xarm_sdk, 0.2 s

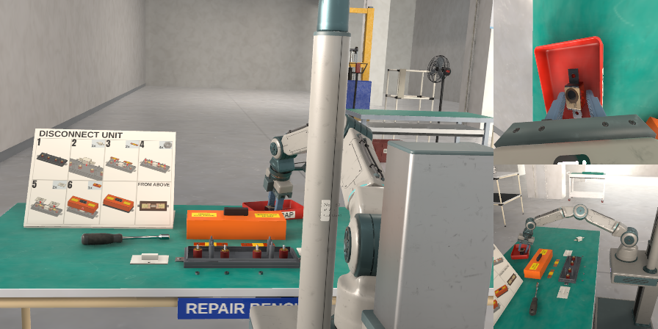R 825 64 882, 36 4 -93, -90 -26 -36, 40. Base. Camera -860 358 1339, 98 -12 -18, -11 -99 4
arm.set_servo_cartesian([824.8, 64.5, 881.7, -159.0, -3.4, -75.1])
arm.set_gripper_position(312)
base.move(0.0, 0.0, 0.0)

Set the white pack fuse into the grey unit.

arm.set_servo_cartesian([824.9, 64.6, 886.5, -159.0, -3.4, -75.1])
base.move(0.1, 0.0, 0.0)
